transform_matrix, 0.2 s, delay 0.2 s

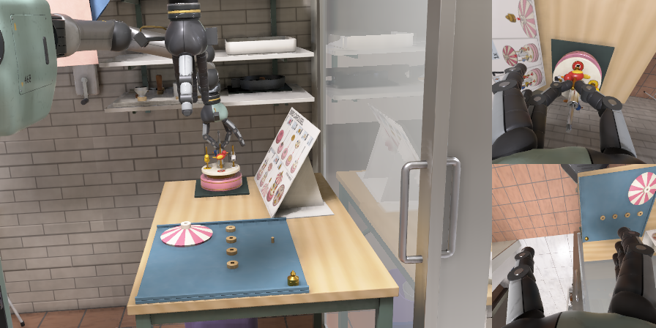R 474 -152 443, 0 0 -100, 0 100 0, 126, tips 0 -75 145, 23 74 147, 0 74 147, -23 74 147. L 487 622 171, 11 1 -99, -99 -7 -11, 1, tips 0 9 144, 23 -78 145, 0 -9 146, -23 -78 145. Base. Camera 570 -1144 591, 0 96 -27, 100 -1 -4
right matrix: -1.000 0.000 -0.001 0.474 0.000 1.000 -0.002 -0.152 0.001 -0.002 -1.000 0.443; gripper: 0.126; thumb: 0.000 -0.075 0.145; index: 0.023 0.074 0.147; middle: 0.000 0.074 0.147; ring: -0.023 0.074 0.147
left matrix: 0.073 -0.991 0.110 0.487 -0.997 -0.072 0.012 0.622 -0.004 -0.111 -0.994 0.171; gripper: 0.001; thumb: 0.000 0.009 0.144; index: 0.023 -0.078 0.145; middle: 0.000 -0.009 0.146; ring: -0.023 -0.078 0.145
base: 0.000 0.000 0.000

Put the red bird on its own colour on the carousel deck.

right matrix: -1.000 0.000 -0.001 0.474 0.000 1.000 -0.001 -0.152 0.001 -0.001 -1.000 0.443
left matrix: 0.072 -0.991 0.109 0.487 -0.997 -0.072 0.012 0.622 -0.005 -0.110 -0.994 0.165; gripper: 0.000; thumb: 0.000 0.003 0.142; middle: 0.000 0.000 0.142
